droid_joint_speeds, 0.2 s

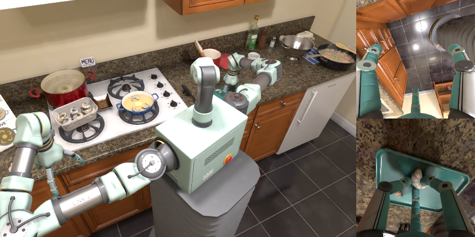R joints 88 85 -107 78 -111 84 -3, 363 -642 931, 0 0 -100, -88 48 0, 20, tips 0 -18 147, 17 10 147, -13 8 147. L joints 120 87 -93 125 -129 144 -105, 297 430 1159, 0 0 -100, 0 -100 0, 142, tips 0 82 147, 71 -41 147, -71 -41 147. Torso joints 441. Base. Camera -360 464 1930, 53 -49 -69, -67 -74 2

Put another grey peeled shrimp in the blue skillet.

[0.00, 0.00, 0.00, 0.00, 0.00, 0.00, 0.00, 0.97, 0.000, 0.029, -0.003, -0.027, -0.015, -0.002, 0.002, -0.002, -0.008, 0.00, 0.00, 0.00, 0.00, 0.00, 0.00, 0.00, 0.00, 0.000, 0.000, 0.000, 0.000, 0.000, 0.000, 0.000, 0.000, 0.000, 0.000, 0.000, 0.000, 0.00]
